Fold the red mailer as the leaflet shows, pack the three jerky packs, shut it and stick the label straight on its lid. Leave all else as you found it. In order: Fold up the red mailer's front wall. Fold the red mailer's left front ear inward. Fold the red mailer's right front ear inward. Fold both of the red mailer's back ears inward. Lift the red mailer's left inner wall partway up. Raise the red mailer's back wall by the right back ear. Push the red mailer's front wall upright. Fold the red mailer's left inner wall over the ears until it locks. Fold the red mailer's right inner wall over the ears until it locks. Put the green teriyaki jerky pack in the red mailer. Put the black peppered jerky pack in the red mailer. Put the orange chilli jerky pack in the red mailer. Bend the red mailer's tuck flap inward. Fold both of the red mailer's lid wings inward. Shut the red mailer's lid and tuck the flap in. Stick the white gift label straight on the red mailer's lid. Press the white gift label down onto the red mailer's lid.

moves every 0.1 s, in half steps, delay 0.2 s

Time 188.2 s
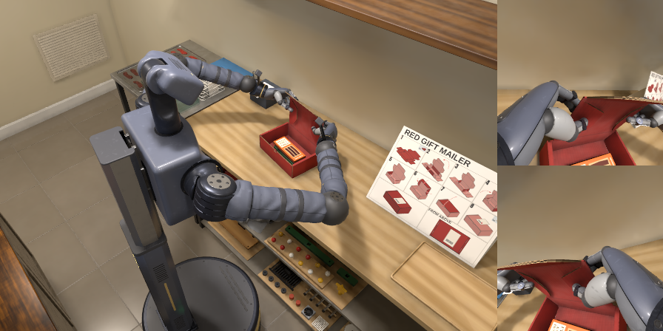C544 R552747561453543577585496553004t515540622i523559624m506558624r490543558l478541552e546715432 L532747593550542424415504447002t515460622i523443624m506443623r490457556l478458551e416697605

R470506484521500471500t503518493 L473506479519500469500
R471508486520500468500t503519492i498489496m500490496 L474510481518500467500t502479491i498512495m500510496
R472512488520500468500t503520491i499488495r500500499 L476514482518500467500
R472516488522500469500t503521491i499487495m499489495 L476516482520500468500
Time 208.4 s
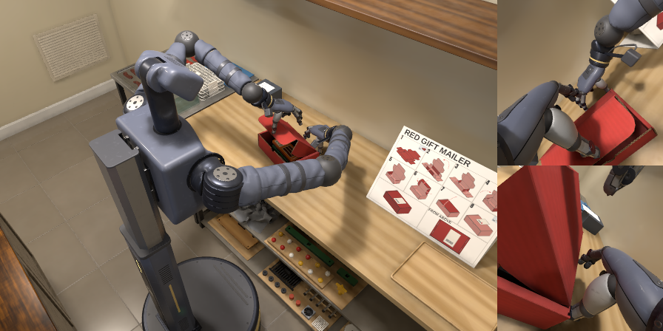C544 R552774566488597523458474587084t515497625i524596625m506596625r490540566l479539560e546710465 L524739556509600504406510467093t515507624i524400626m506399625r490460566l479461560e435668593

L500496500
hold
hold
hold
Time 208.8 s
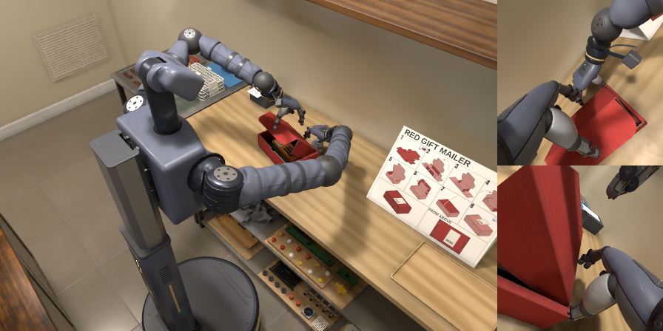C544 R553774566488597524458474587084t515497625i524596625m506596625r490540566l479539560e546710465 L525737556494600498406493467093t515507624i524400626m506399625r490460566l479461560e438665590

hold
L499500502
hold
L497500500
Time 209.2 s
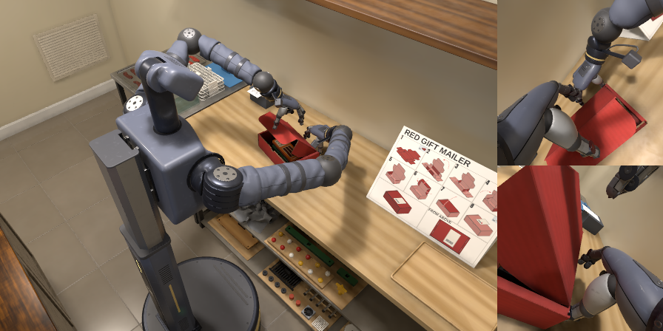C544 R552774566488597524458474587084t515497625i524596625m506596625r490540566l479539560e546710465 L525737556494600498406493467093t515507624i524400626m506399625r490460566l479461560e438665590

hold
hold
hold
R491500498500502500500 L497512500500498503500
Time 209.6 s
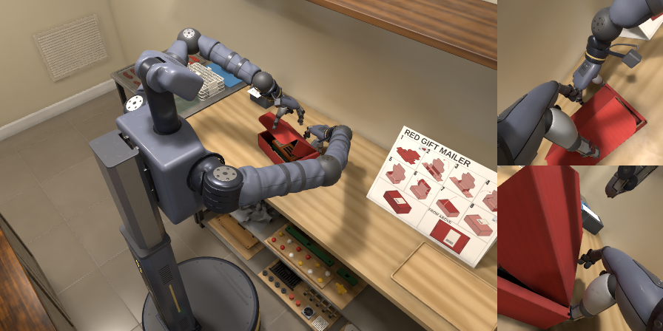C544 R552774566488597524458474587084t515497625i524596625m506596625r490540566l479539560e546710465 L524737557494600498406493467093t515507624i524400626m506399625r490460566l479461560e437665590

R484500497500504500500 L494522500499496504500
L493526499499496504500
L491528498497498503500e506506500
L488530495500498500500
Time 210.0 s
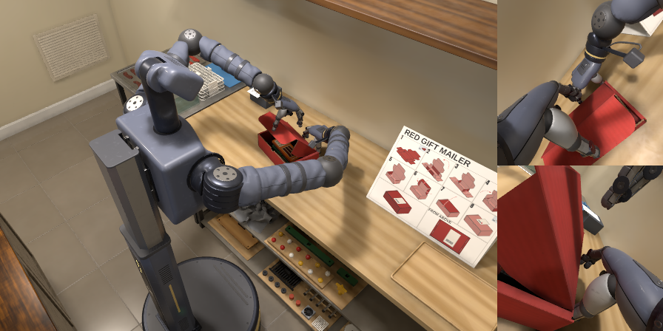C544 R551774566489597524459474587084t514497625i524596625m506596625r490540566l479539560e547709463 L524740557492600497407491465093t515507624i524400626m506399625r490460566l479461560e438666590

Rt501501499 L488528493502498494500
L486530491502500491500
L485530493503500490500t500499500
L485530493506500487500
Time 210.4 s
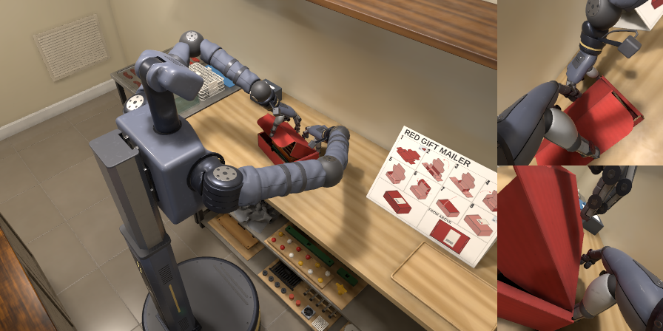C544 R551774566489597524459474587083t515498624i524596625m506596625r490540566l479539560e547709463 L521746555494600498407493464093t515508624i524400626m506399625r490460566l479461560e439668591

Rt501499500 L487526494507500482500t500498500
L488524495508500481500
L491524495508500481500
Rt501499500 L494522498509500476500t499498501
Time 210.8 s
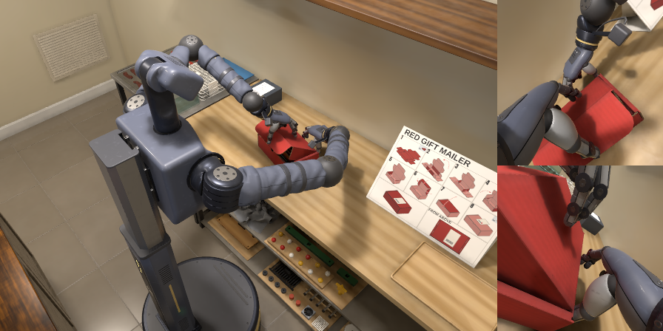C544 R551774566489597524459474587083t515498624i524596625m506596625r490540566l479539560e547709463 L519752554505600502407505464093t515508624i524400626m506399625r490460566l479461560e437673593

L498518499510500472500e491540511
L502512501509500474500
Rt501499501 L505508504509500476500
L508504506508500478500t500496501
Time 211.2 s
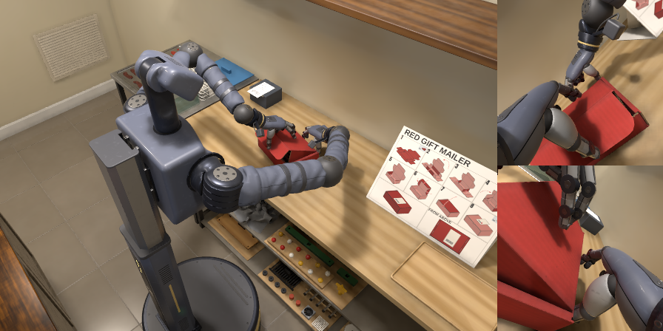C544 R550774566489597524459474587084t515497624i523596625m506596625r490540566l479539560e547709463 L519756554523597509409524465094t515508624i524400626m506399625r490460566l479461560e435681596

L512502507508500478500
L517498511508500481500
L518496513507500482500t500495501
Rt502501500 L517496511506500484500e501514498
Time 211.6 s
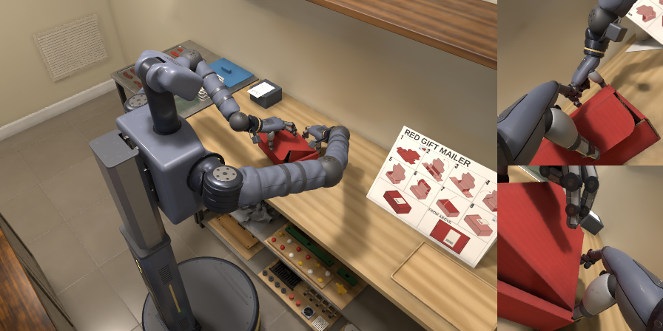C544 R551774565489597524459474587085t515496625i523596625m506596625r490540566l479539560e547709463 L521757555538591514415541468094t514509624i524400626m506399625r490460566l479461560e433689597

Rt502502500 L514500509505500488500t500494501
L512498507505500491500
L512498507504500493500t501493501
Ri501500500 L509500505502500494500
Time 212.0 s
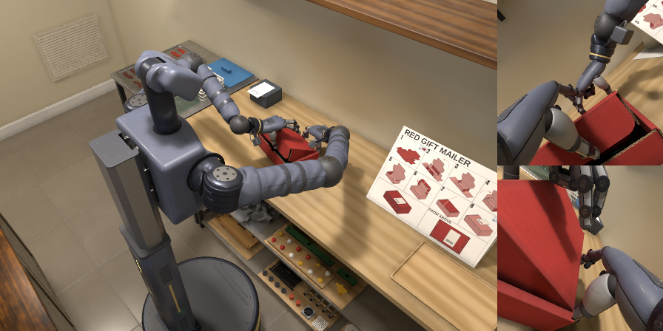C544 R551774566489597524459474587084t515497625i523596625m506596625r490540566l479539560e547709463 L524756557547587518419550469094t515508624i524400626m506399625r490460566l479461560e433692597

hold
hold
hold
L500504500t500494501i500501500m500501500
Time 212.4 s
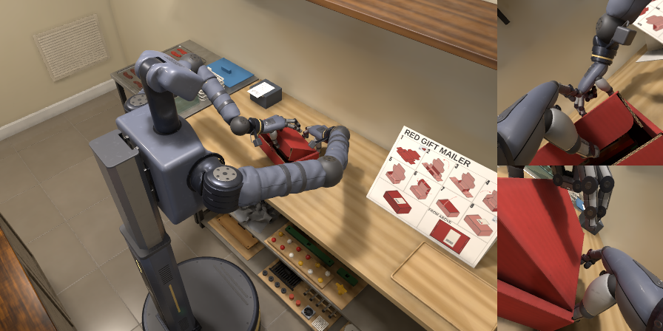C544 R551774566489597524459474587083t515497625i524596625m506596625r490540566l479539560e547709463 L525756558549585519421553470092t515506624i524400626m506399625r490460566l479461560e433693597

L496506499500502500500t500490502i500503501m500504500r500499499l500500499
L493508499r500499498l500500498
L496508499i500503500m500503500r500500497l501500497
L496510499499500502500r500500498l501499498
L496510499t500495500i500501500r500500498
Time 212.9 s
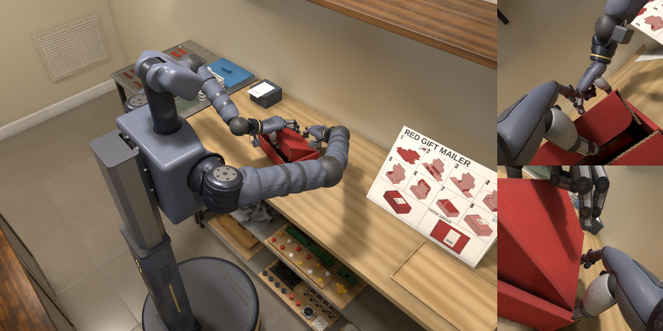C544 R551774566489596524459474587083t515498625i524596625m506596625r490540566l479539560e547709463 L524757558549585518420553471085t515502625i524402626m506402625r490459565l478461559e433694597

L494510498t500495500m500501500r500499499
Rt502500499 L494510498t500495500i500501500m500502500l500500499
L494510498500500503500t500495500i500502500
L494510498i500502500m500502500
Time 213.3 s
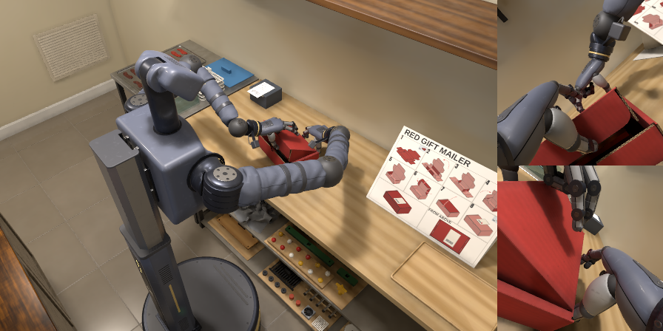C544 R551774566489596524459474587083t515498625i524596625m506596625r490540566l479539560e547709463 L523758557549586518420552470080t515499625i524404626m506404625r490459562l479460556e432695597

R498500499 L494508498t500496500i500502500m500502500
Rt501498500 L493508496t500495500i500502500m500502500
L493508496499500502500i500502500m500502500e500500500
Ri501501500 L494508498t500495500m500502500e504496498
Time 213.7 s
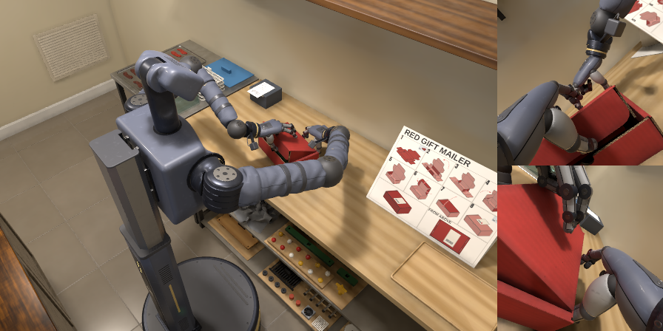C544 R551774566489596524459474587082t516498624i524596625m506596625r490540566l479539560e547709463 L522760557548586518419551470075t516497625i524406626m506406625r490459562l479460556e432696597

Rt500499501 L498506499499500504500t500494500i500502500m500502500
L501506498497500510500m500502500
L500504497495500512500t500495500i500502500m500502500l500500501
L497504497494500513500t500495500i500502500m500502500
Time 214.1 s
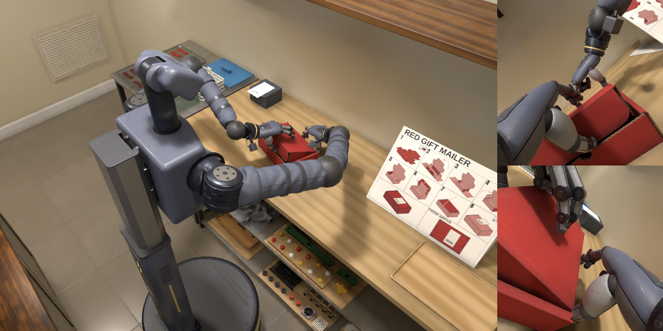C544 R551774565489596524459474587084t516497624i524596625m506596625r490540566l479539560e547709463 L520762556546587517418549470070t516494625i524409626m506409625r490459562l479460556e432696597

Rt500501500 L497504497493500518500t500495500i500502500m500502500
L497504497492500519500t500495500i500503500m500503500l501500500
Rt500501500i500501500 L497506497493500520500
L498508499492500522500
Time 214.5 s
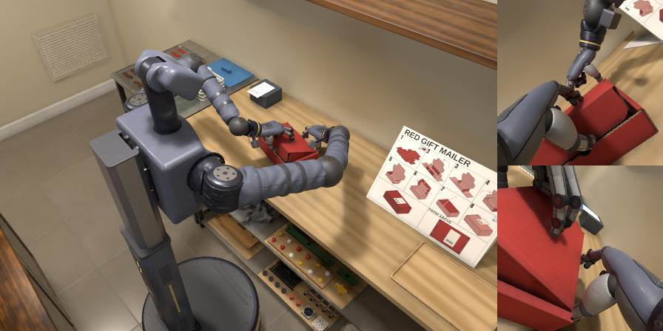C544 R550774566489597524459474587085t515496625i524596625m506596625r490540566l479539560e547709463 L520763556535593513413538468065t516491625i524410626m506411625r490459562l478460557e433692597

Rt500501500 L497510497491500524500e514468493
L494510498491500526500i500504500m500504500e516466490
L493512496492500525500t500496500e515472492
Ri500499500 L493512496493500518500t500496499i500504499m500506499r500500499l500500499e511482493
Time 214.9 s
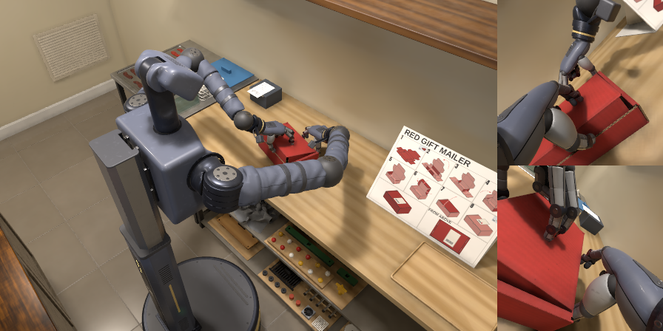C544 R550774566489596524459474587084t515497625i524597626m506596625r490540566l479539560e547709463 L519764555520598507408521466062t516488625i523411626m506411625r490459562l479460556e436686596

Rt500499500 L494512498495500512500t499507499i500499499m500501500r500502503l500501503
L497514500498500509500t499509500
L502512501498500506500m500498501r500501503
L500510500
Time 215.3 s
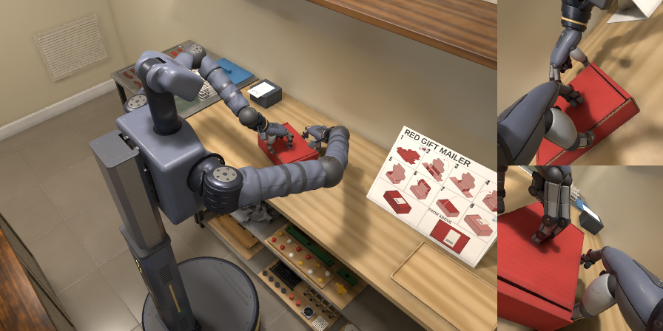C544 R550774565489596524459474587083t515498625i524596625m506596625r490540566l479539560e547709463 L517767554506600502406507465057t516486624i523414625m506414625r490459562l479461557e438682594

Lm500497501r500499501
L500512500m500497502
Lm501496502
Li501500501
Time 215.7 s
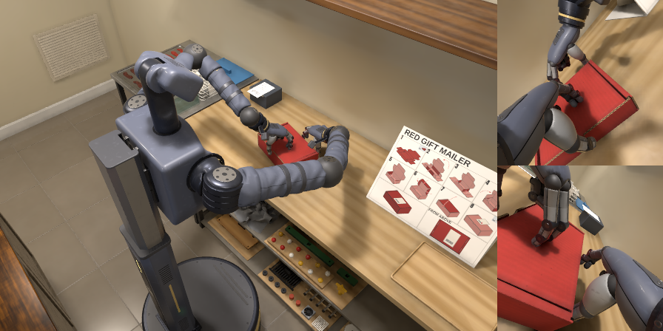C544 R550774565489597524459474587084t515497625i524596626m506596625r490540566l479539560e547709463 L517767554505600502406505465065t515494625i523413625m506414624r490460565l478461559e439682594

R503494500t500501500 L499504502t500497500i500505501m500502502
R510456498500502500500 L495468509504500493500t500496500i500505500m500504501
R516418493500504500500 L486432522508500481500t500496500m500505500e455472517
R511414483504506501500 L468436551509496476500t500496500i500504500m500504500e426478526
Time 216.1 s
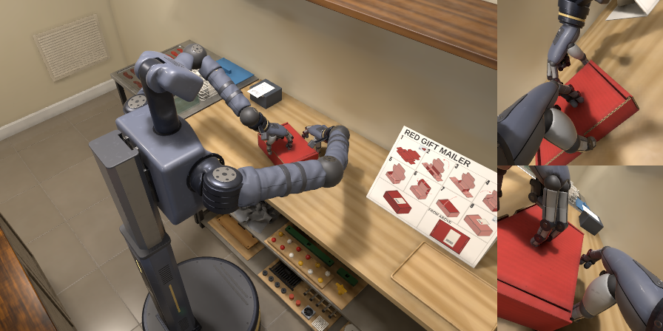C544 R551773565489597524459474588083t515497625i524596626m506596625r490540566l479539560e547709463 L517767555505600502406506465062t515493625i524415626m506415626r490460566l478461559e439682594

R504432477512510502500t500499500 L447468576508490481500t500496500i500503500m500502500e406502531
R500462479519516503500 L438490589509488484500t500496500e395516529
R497486482526520503500 L440496593509488484500t500494500i500503500m500504499e386524524
R492500478529522506500 L441498592510488485500t500499500i500501500m500500499e379544516
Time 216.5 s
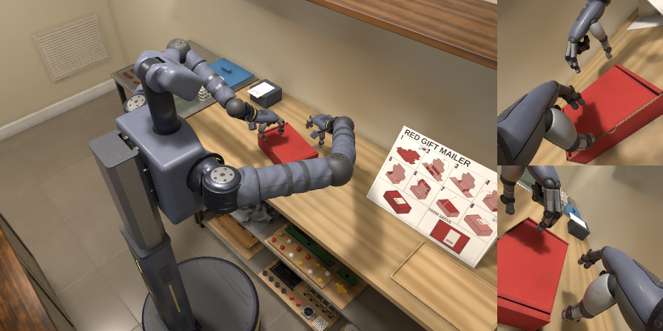C544 R553756562490595530465468588084t515497625i524596626m506596625r490540566l479539560e551699455 L509756567520597510410523462052t515488625i524420626m506420626r490460566l478461559e424679599

R491502477529522506500 L440496590510488485500m500499500e384542504
R488502477529522506500 L437496591511488483500i500499500e386528496
R487502476529522506500 L437496591510488482500e397520486
R487506476527522505500 L440498590509488484500
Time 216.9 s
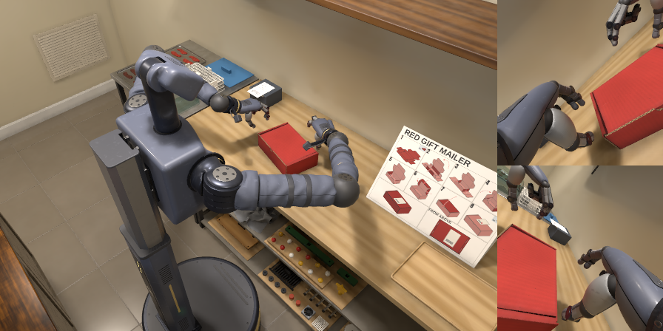C544 R551755558493586551481449584084t515497625i524596626m506596625r490540566l479539560e553704440 L496755588531593520418536456049t515485625i524422625m506421625r490460566l479461559e398687603

R488506477526524503500t500495500i500505500m500505500 L440496590510488485500
R485504474515524504500t500491498i500506500m500510500 L440496590510488485500
R482500472500524506500i500506499 L440498590509486484500
R479498472488524508500i500505499 L443500593510486482500
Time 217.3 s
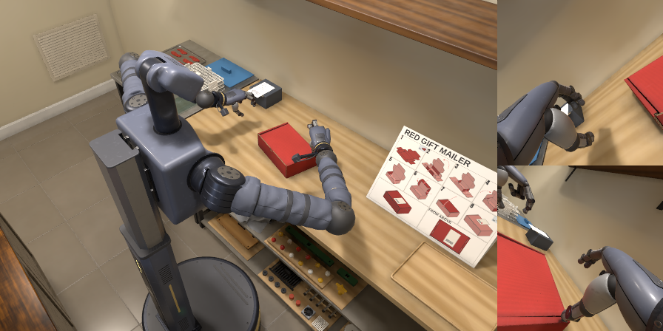C544 R549756553501575567498433575091t515493625i524600626m507599625r490540566l479539560e550719427 L483754609540587529427549453050t515486625i524421625m506420625r490460566l479461559e375691599

R479502469478524508500 L448504593511488481500t500495500i500504500m500504500
R483502467472524508500 L468516588515490479500t500488500i500512500m500512500
R481502466472524508500 L491528579519492477500t500488500i500512500m500512500e531512516
R483502467472526508500 L520538564523496472500t500496500i500504500m500505500e571522531
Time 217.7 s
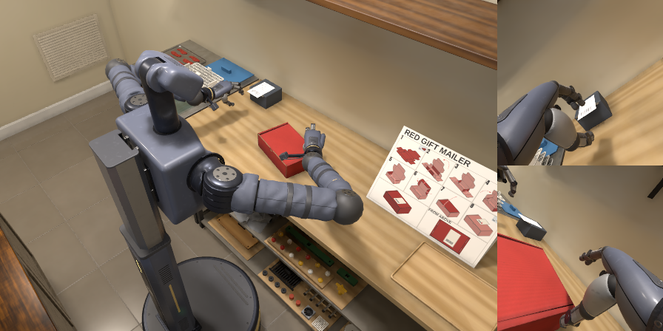C544 R545756546509581558515442580096t515488623i524606624m507606625r490540566l479539560e553705426 L471754630548578540440563451045t515483625i524424626m506423625r490460566l478461559e363694593

R483502467472526508500 L539544553526498469500t501492498i500504499m500504499r500500499e592540533
R482500469474524509500 L548552545524500471500t500497500i500503500m500504500r500500501e597566524
R479500469474524509500 L549552538523500472500t500494499i500504499m500503499r500500499e595576512
R479500469472524508500 L532532521514500483500t501485496i499508498m500508497r500500497l501499498
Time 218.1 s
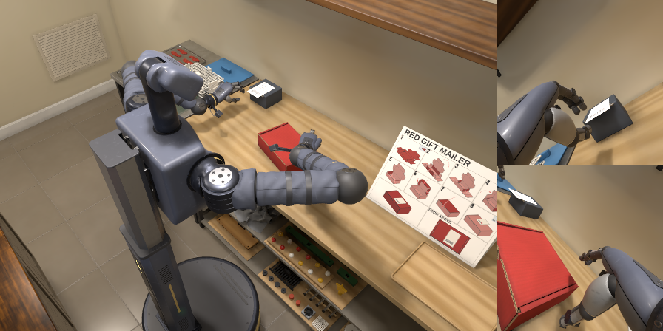C544 R541756538512592538535460585096t515488623i524606624m507606625r490540566l479539560e555689430 L477762644561559553456581462024t515472624i524433625m506433625r490460566l479461559e376699598

R479500472475522508500 L510510506505500494500t500498500i500501500m500502500r500500501l501500500
R486498483483514504500 Lt501492498i500504499m500504499r500500499l500500499
Re498484512 Lt499508502i501497501m500497502r500500502l500500501
Lm500497501r500500501l500500501
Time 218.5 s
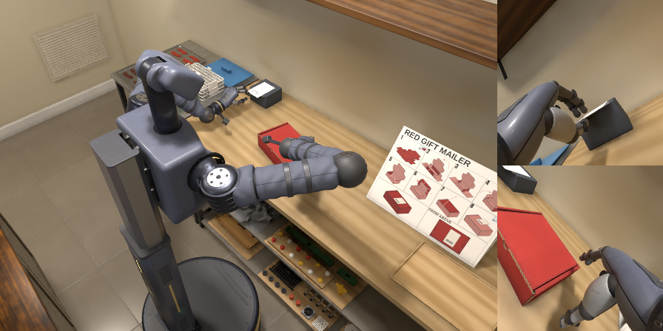C544 R537757531511598519551478583096t515488623i524606624m507606625r490540566l479539560e554680436 L482768648567547558465588469011t516464623i523438624m506438624r490460565l479461559e389710600

R502500501
hold
hold
R497498500 L498498499
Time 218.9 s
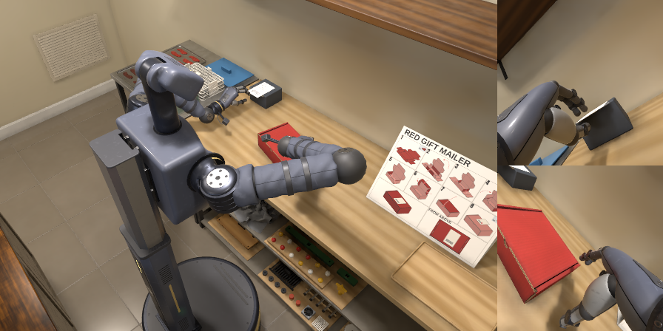C544 R537757530512598517552479583096t515488623i524606624m507606625r490540566l479539560e554679438 L482768648567547558464588469019t515470624i524436625m506436625r490460566l479461560e388710600

R497500503
R497500503 L500498500
hold
hold
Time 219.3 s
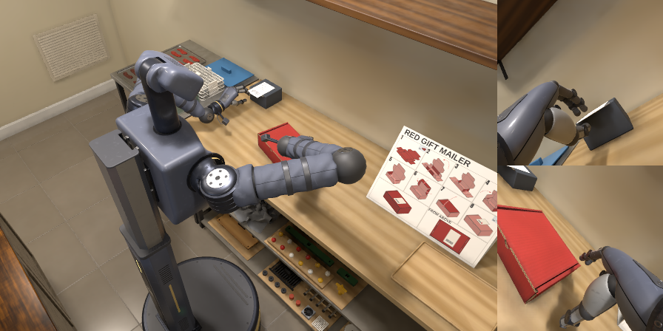C544 R536757531512598517552479583096t515488623i524606624m507606625r490540566l479539560e554679438 L482768648567547558464588469019t515470624i524436625m506436625r490460566l479461560e388710600

hold
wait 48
L517502514
L532502527
L538504532
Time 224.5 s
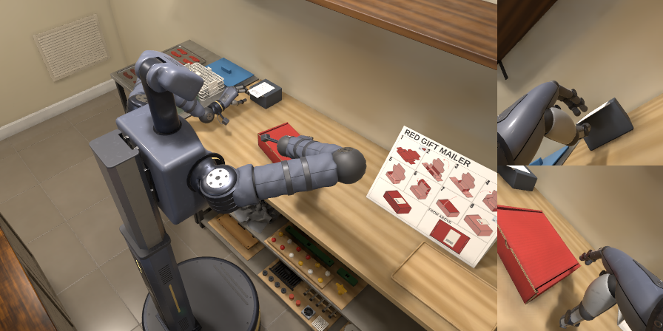C544 R536757531512598517552479583096t515488623i524606624m507606625r490540566l479539560e554679438 L482767649567547558464588469019t515470624i524436625m506436625r490460566l479461560e388710600

L535502530
L521500518
L506500505500500500500
hold
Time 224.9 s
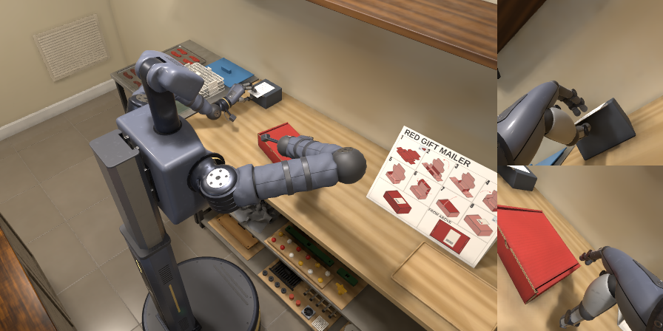C544 R536757531512598517552479583096t515488623i524606624m507606625r490540566l479539560e554679438 L490768655567547558464588469019t515470624i524436625m506436625r490460566l479461560e396712600

Lt500496500i500503500m500504500
Lt500495500i500504500m500505500
Li500504500m500505500
Lt500496500i500504500m500505500
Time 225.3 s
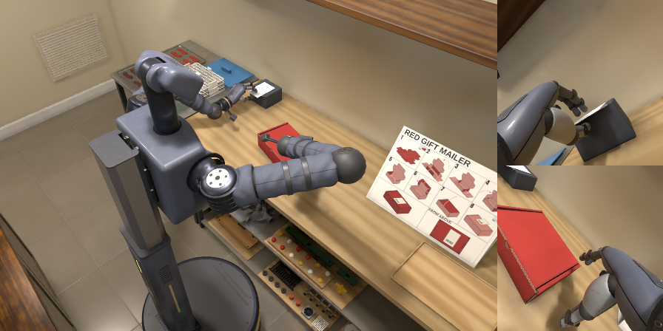C544 R536757531512598517552479583096t515488623i524606624m507606625r490540566l479539560e554679438 L490768655567547558464588469016t515468624i524438625m506438625r490460566l479461560e397713600

Lt500497500i500504500m500505500
Lt500496500i500504500m500505500
Lt500496500i500505500m500505500
Lt500496500i500505500m500505500
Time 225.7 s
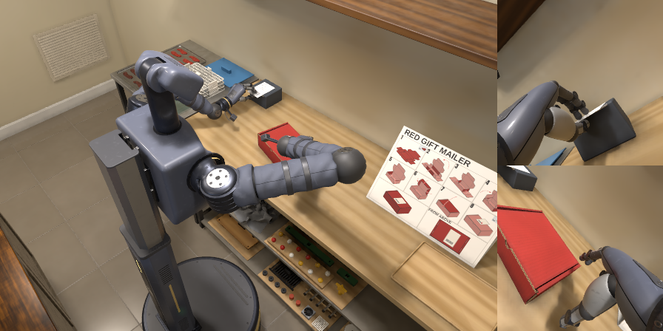C544 R536757531512598517552479583096t515488623i524606624m507606625r490540566l479539560e554679438 L490768655567547558464588469005t515464624i524443625m506444625r490460566l479461560e397713600

Lt500500499m500501500
Lt501493498i499502499m499503498r500500499l500500499
Lt501486495i498504498m499506496r500500497l500500497
Lt502482493i498506497m499508495l501500497
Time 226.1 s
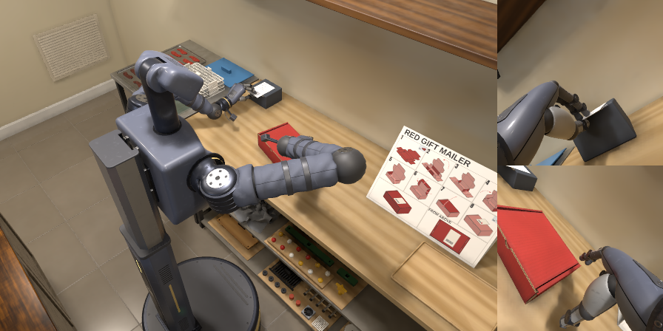C544 R536757531512598517552479583096t515488623i524606624m507606625r490540566l479539560e554679438 L490768655567547558464588469001t515463624i524447626m507446626r490460566l479461560e396713600

Lt502485494m500509495r500500497
Lt502487495i498507497r500500497l501499498
Lm499510495l501499498
L500504500r500500497l500500498
